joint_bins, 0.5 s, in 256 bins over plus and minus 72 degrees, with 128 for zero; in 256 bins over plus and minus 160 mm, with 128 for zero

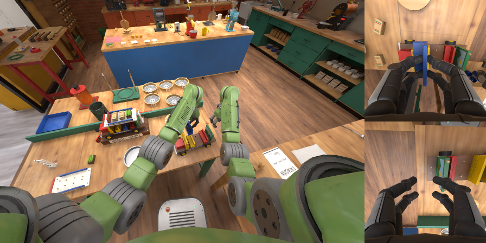R joints 11 15 37 57 124 144 8, 570 -293 174, -1 1 -100, -24 97 1, 31, tips 19 -24 147, 18 23 147, -18 23 146, -18 -24 147. L joints -33 26 50 27 133 130 -91, 546 -97 213, 0 1 -100, 23 -97 -1, 2, tips 19 8 145, 18 -10 145, -18 -9 146, -18 9 145. Torso joints 844. Base. Camera 108 -7 843, 60 -6 -80, -9 -100 0

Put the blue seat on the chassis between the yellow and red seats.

137 149 103 116 148 98 135 88 128 122 128 128 132 128 128 132 128 128 123 128 117 146 97 126 139 108 151 0 128 128 128 128 128 128 128 128 128 128 128 128 128 128 128 128
